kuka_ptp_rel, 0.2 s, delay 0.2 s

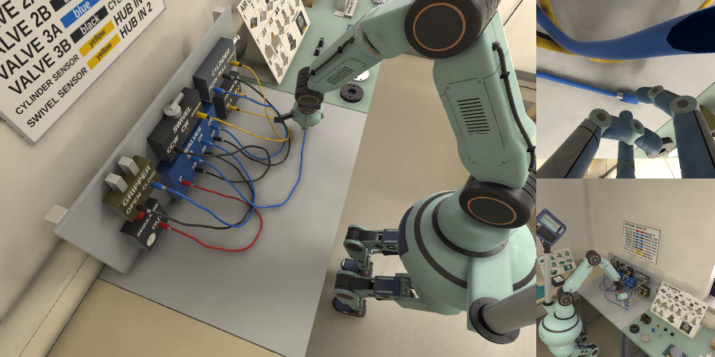R joints 18 26 112 -33 27 94, 414 -227 30, 4 -33 -94, 12 -94 33, 32, tips 0 29 103, 18 11 147, -18 11 147. Torso joints 216. Base. Camera 312 435 787, 17 -49 -86, -94 -34 1

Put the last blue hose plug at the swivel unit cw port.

PTP_REL {A1 -0.07, A2 0.39, A3 -0.03, A4 -0.45, A5 -0.27, A6 0.56}
GRIP(31.3)
